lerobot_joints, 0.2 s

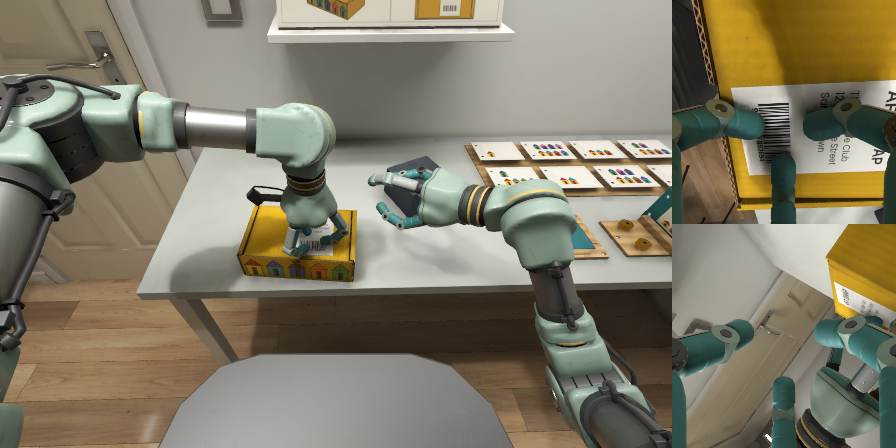R joints 28 25 -13 126 81 -84 -79, 531 -89 162, 61 72 -34, -78 61 -12, 49, tips 0 -32 147, 28 16 146, -28 16 146. L joints 97 19 -103 100 121 -94 -46, 484 45 69, 3 0 -100, 90 43 3, 30, tips 0 23 132, 20 -12 133, -20 -12 133. Torso joints 276. Base. Head 0 47. Camera 105 -1 530, 68 0 -73, 0 -100 0
{"right_j1.pos": 28.2, "right_j2.pos": 24.9, "right_j3.pos": -12.7, "right_j4.pos": 126.2, "right_j5.pos": 80.9, "right_j6.pos": -84.3, "right_j7.pos": -79.2, "right_grip.pos": 34, "right_thumb_x.pos": 0.0, "right_thumb_y.pos": -32.3, "right_thumb_z.pos": 146.6, "right_index_x.pos": 28.3, "right_index_y.pos": 16.2, "right_index_z.pos": 146.4, "right_middle_x.pos": -28.0, "right_middle_y.pos": 16.0, "right_middle_z.pos": 146.3, "left_j1.pos": 97.4, "left_j2.pos": 19.1, "left_j3.pos": -102.8, "left_j4.pos": 100.0, "left_j5.pos": 121.1, "left_j6.pos": -93.6, "left_j7.pos": -46.1, "left_grip.pos": 21, "left_thumb_x.pos": 0.0, "left_thumb_y.pos": 22.7, "left_thumb_z.pos": 132.3, "left_index_x.pos": 20.1, "left_index_y.pos": -11.6, "left_index_z.pos": 133.4, "left_middle_x.pos": -19.6, "left_middle_y.pos": -11.8, "left_middle_z.pos": 132.9, "t1.pos": 275.6, "forward.pos": 0.0, "left.pos": 0.0, "turn_left.pos": 0.0, "pan.pos": 0.0, "tilt.pos": 47.1}

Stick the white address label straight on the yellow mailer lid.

{"right_j1.pos": 28.6, "right_j2.pos": 24.9, "right_j3.pos": -12.6, "right_j4.pos": 125.6, "right_j5.pos": 81.1, "right_j6.pos": -84.1, "right_j7.pos": -79.5, "right_grip.pos": 34, "right_thumb_x.pos": 0.0, "right_thumb_y.pos": -32.2, "right_thumb_z.pos": 146.6, "right_index_x.pos": 28.3, "right_index_y.pos": 15.9, "right_index_z.pos": 146.3, "right_middle_x.pos": -28.2, "right_middle_y.pos": 16.1, "right_middle_z.pos": 146.2, "left_j1.pos": 96.5, "left_j2.pos": 19.2, "left_j3.pos": -103.0, "left_j4.pos": 100.2, "left_j5.pos": 120.2, "left_j6.pos": -93.2, "left_j7.pos": -46.1, "left_grip.pos": 20, "left_thumb_x.pos": 0.0, "left_thumb_y.pos": 22.6, "left_thumb_z.pos": 132.3, "left_index_x.pos": 19.4, "left_index_y.pos": -11.4, "left_index_z.pos": 133.1, "left_middle_x.pos": -19.1, "left_middle_y.pos": -11.4, "left_middle_z.pos": 132.6, "t1.pos": 275.5, "forward.pos": 0.1, "left.pos": 0.1, "turn_left.pos": 0.0, "pan.pos": -0.1, "tilt.pos": 47.1}
